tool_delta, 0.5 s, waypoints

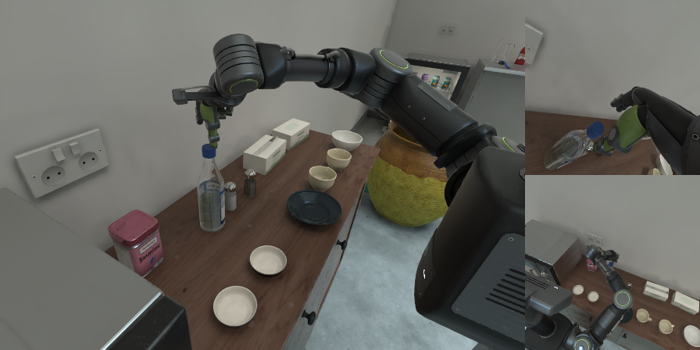R -103 246 558, -8 98 18, -39 -20 90, 70, tips 16 5 114, 25 90 112, 6 93 114, -12 46 64, -26 44 58. Camera 527, 3 54 84, 100 -6 0

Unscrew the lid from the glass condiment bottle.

R502496528514496534478t500513500i501489501m500488499r500500500l500500500
